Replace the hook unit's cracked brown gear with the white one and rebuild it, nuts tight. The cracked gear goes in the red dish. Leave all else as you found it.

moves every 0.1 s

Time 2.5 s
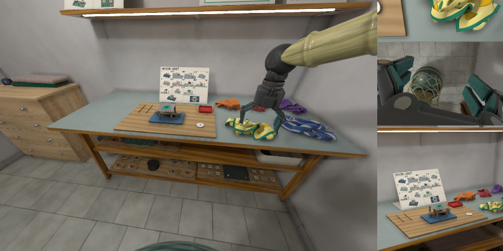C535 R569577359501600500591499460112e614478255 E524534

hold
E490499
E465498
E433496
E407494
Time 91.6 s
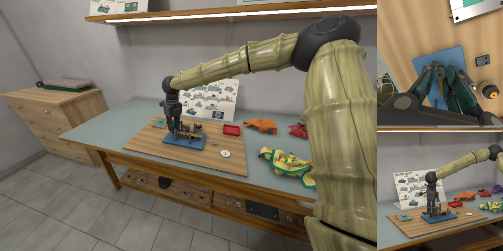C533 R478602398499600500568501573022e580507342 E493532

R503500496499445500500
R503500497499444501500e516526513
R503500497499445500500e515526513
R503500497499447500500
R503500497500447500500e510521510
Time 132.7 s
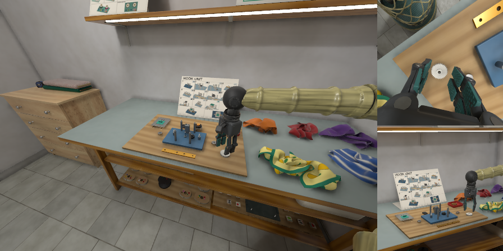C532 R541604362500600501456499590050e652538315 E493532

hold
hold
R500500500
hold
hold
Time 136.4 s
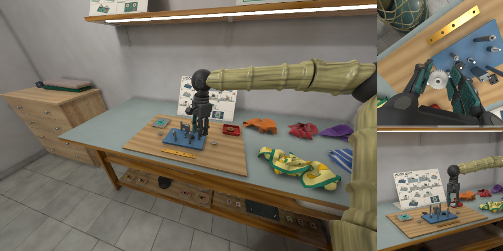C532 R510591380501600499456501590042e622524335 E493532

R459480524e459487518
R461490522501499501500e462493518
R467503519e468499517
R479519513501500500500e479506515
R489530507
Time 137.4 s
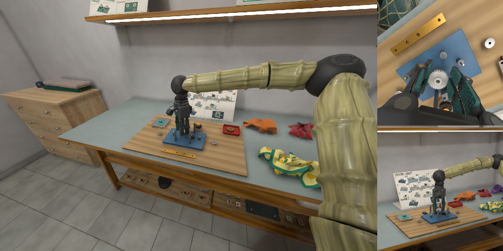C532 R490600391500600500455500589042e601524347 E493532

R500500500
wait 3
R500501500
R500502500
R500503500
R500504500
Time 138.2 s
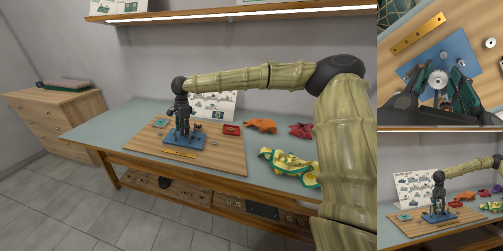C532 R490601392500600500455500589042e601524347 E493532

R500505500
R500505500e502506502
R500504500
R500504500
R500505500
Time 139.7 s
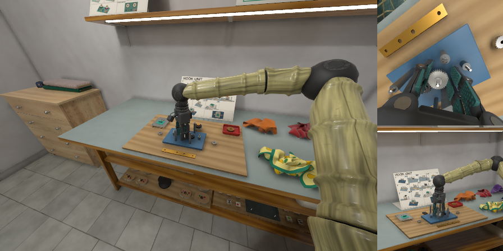C532 R491608392501600500455500589042e601527349 E493532

R500500500
hold
hold
hold
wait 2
R500500500500500500510
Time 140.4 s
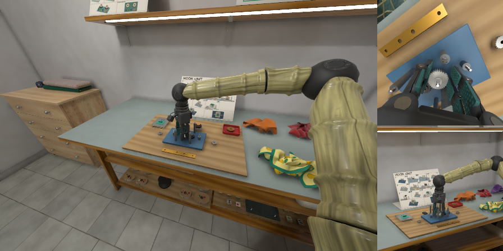C532 R491608392500600500455500589042e601527349 E493532

R500500500500500500508
hold
hold
R499498499
R499490500
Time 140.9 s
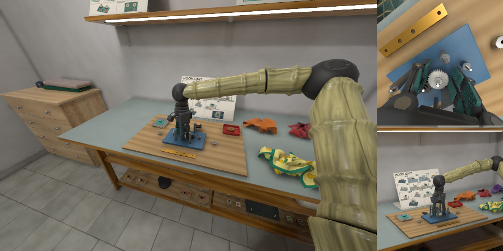C532 R491608392500600500455500589050e601527349 E493532

R499481500
R499469499e502490494
R499462498500501500500
R499466492500505500500
R497474484500511500480
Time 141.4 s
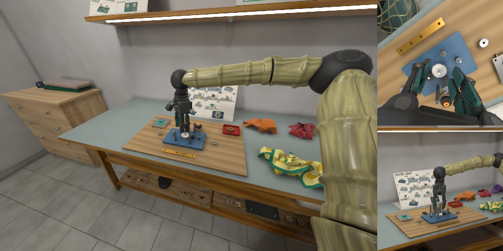C532 R490592390500600500458500591050e601521345 E493532

R494485473500519500500e500483488
R493496463499525500500e499483488
R492508458499529499500e497482488
R493517460500531499500e495482489
R494527469500527500500e494488494
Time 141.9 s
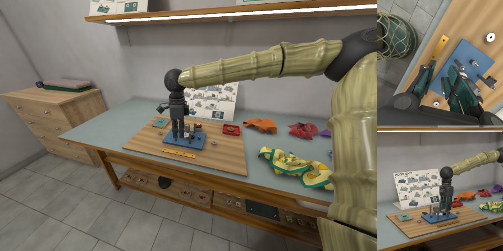C532 R487592371501600500505500600030e600510338 E493532

R497531479499521500500e493496500
R499527490499513500500e494501503
R499519496500506500500e496503504
R499510498
R500504500
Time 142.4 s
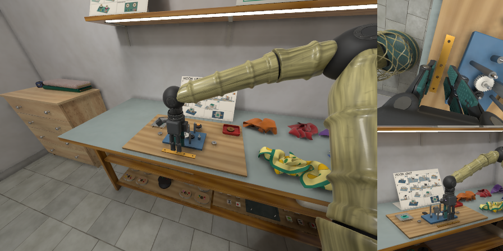C532 R486605365501600500527500596030e598510339 E493532

R500501500
hold
hold
R500501500
R500505500
R500510500
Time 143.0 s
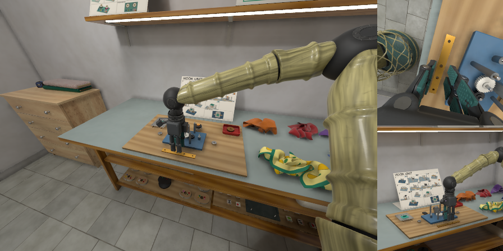C532 R486605365500600500527500596030e598510339 E493532

R499514501
R499516501
R500515500
R501511500e500507505
R500505500e501506503
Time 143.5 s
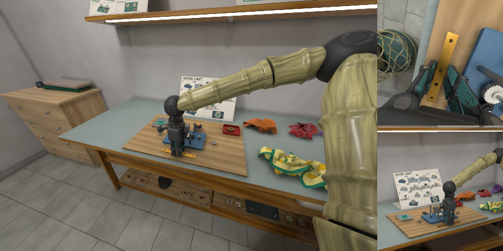C532 R486613365501600500527500596030e596513342 E493532

Re500502501
R499500500500499500485
hold
hold
hold
hold
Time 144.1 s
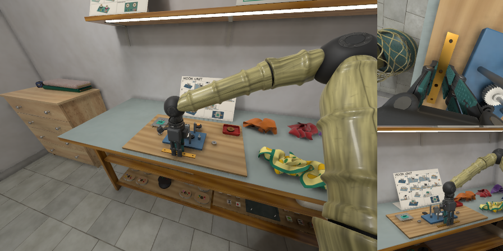C532 R486614365501600500526500597022e596513342 E493532

R500495500
R500489500500500500490
R500486499
R500487499
R500492500
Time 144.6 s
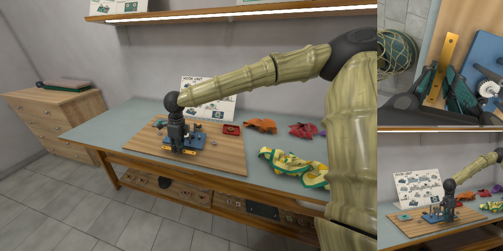C532 R486608365500600500526500597022e597511340 E493532

hold
hold
hold
hold
R499491501
R500480503
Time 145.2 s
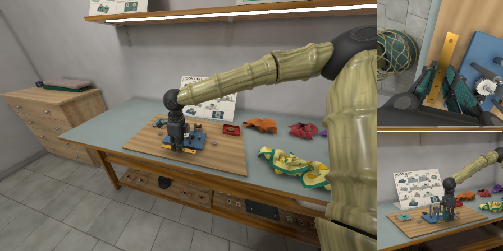C533 R486607365500600500526500597022e597510339 E493532

R503469509e506495493
R506463517e508496493
R509465528499501500500e506498496
R512472537e504502499
R513484541500500499500e502506503
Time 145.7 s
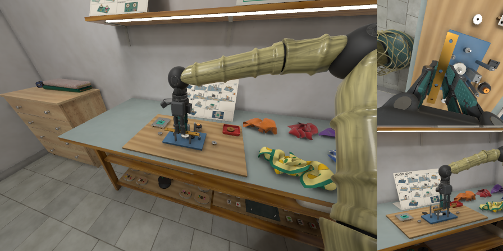C532 R491589380500600499526501596022e601509337 E493532

R514495540e500508506
R511509532e499510508
R508520522e499511509
R504524512e499510508
R501519504e500507506
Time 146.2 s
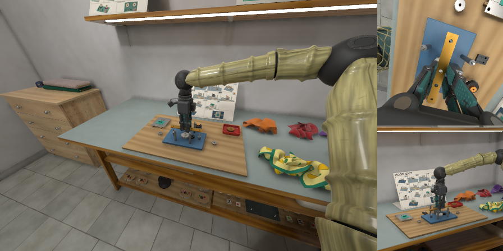C533 R495595393501600499526501596022e601514341 E493532

R500511500
R500504499500501500500
hold
hold
hold
R500501500
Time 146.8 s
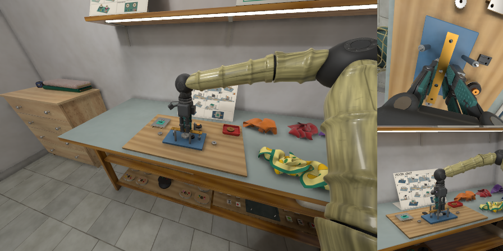C532 R495599393501600499527501596022e601516342 E493532

R500502499
R500503499501500500500
R500504499
R500504500
R500504500
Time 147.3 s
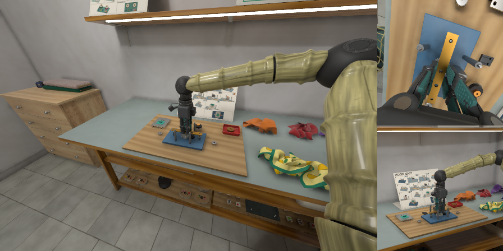C532 R495601393501600500527500596022e601516342 E493532

R500504499
R500504499
R500504500
R500504500
R500504499
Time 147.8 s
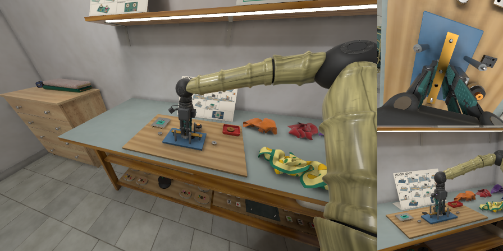C532 R495603393501600500527500596022e601517342 E493532

R500504499
R500504500
R500505500
R500505500
R500500500
hold
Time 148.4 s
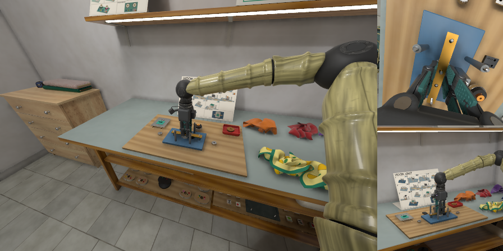C533 R495605393501600500527500596022e601517343 E493532

hold
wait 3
R500500500500500500510
R500500500500500500508
hold
hold
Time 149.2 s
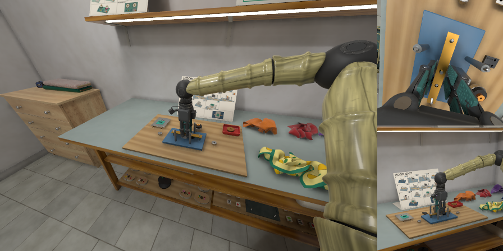C532 R495605393501600500527500596029e601517343 E493532

R500498500
R500491500
R498482501500499500500
R493475502500495500500
R487474503500489500500e492497502
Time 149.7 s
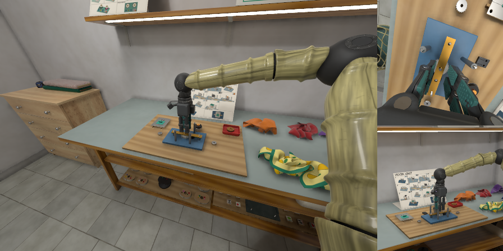C532 R493596393501600500522500598030e600514341 E493532

R479479506500479500500e486504509
R471485509499468500500e478508515
R463491511499459500500e471512519
R460496512500453501500e469517522
R460500512500451501500e468520522
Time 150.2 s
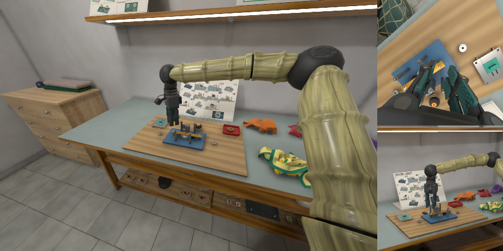C532 R478590398501600499461501592030e587520350 E493532

R460502512500451501503e466520521
R460508511500452501500e467522519
R464513510501456501500e470523517
R472521508501465501500e478522514
R481525506501475501500e484518511
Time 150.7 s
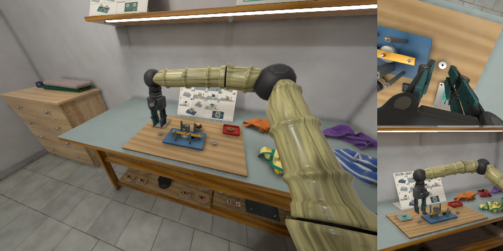C532 R457597404500600499404501528033e570531360 E493532

R490523502500486500500e492515508
R496518501500494500500
R499510500
R500503500
hold
hold
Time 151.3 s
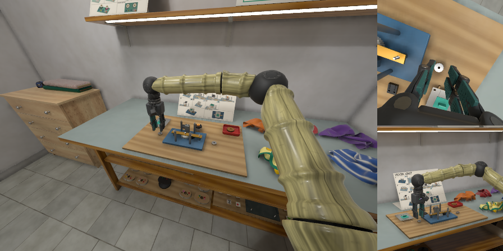C532 R455604405500600499402500519033e568536362 E493532

R500501499
R500500499
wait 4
R500500500
hold
hold
R501505499
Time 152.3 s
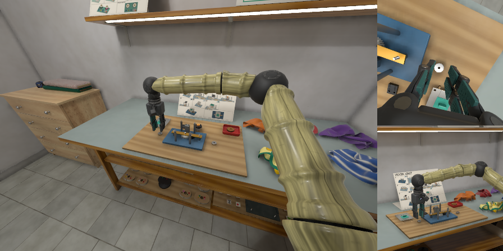C532 R455604404500600499402500519033e568536362 E493532

R501511499
R501515499
R501516499
R501514499e504508502
R500511500e502507502
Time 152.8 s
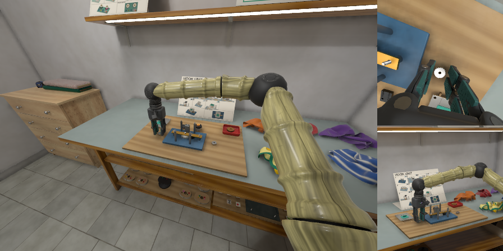C532 R456611404500600499402500519033e569539363 E493532

R500506500e501504501
hold
hold
R500500500500500500486
hold
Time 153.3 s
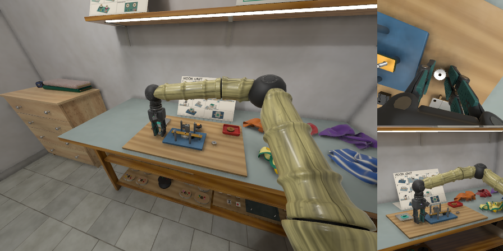C532 R456613404500600499402500519033e569540363 E493532

hold
hold
R499498500
R499494500501500500494
R500489500
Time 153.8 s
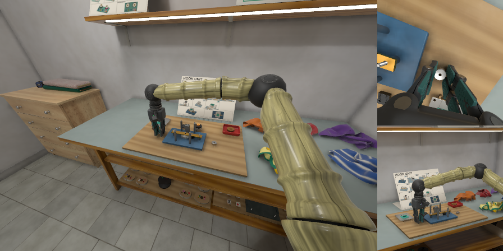C533 R456612404500600500402500519023e568539363 E493532

R500487500
R500488500
R500493500
hold
hold
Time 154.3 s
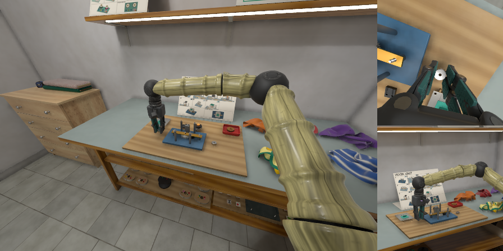C532 R456607404500600500402500519022e568537362 E493532

hold
R508495497
R518489494e519497496
R530481491e530494493
R537478489e537490489
